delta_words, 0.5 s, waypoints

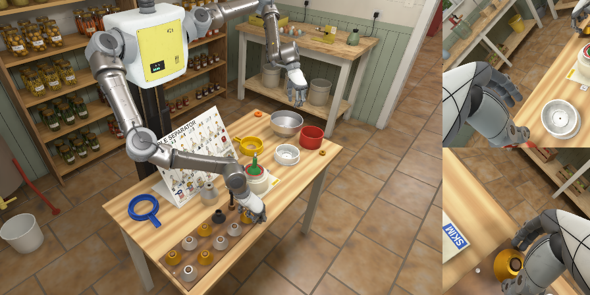R 102 940 734, -19 97 18, 89 25 -38, 57, tips 13 14 134, 25 87 135, 6 88 135, -11 44 71. L 334 689 1194, 1 100 0, -37 0 93, 42, tips 14 -21 134, 26 -80 135, 7 -80 135, -11 -44 71. Base. Camera 971, -1 63 78, 100 1 0

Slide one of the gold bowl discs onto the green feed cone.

R down 2 tipaway 0 close 16t502508500i500490500m500493500r500499501 L right 1 away 1 ccw 1 open 1t500500500i500500500m500500500r500500499 B500500500
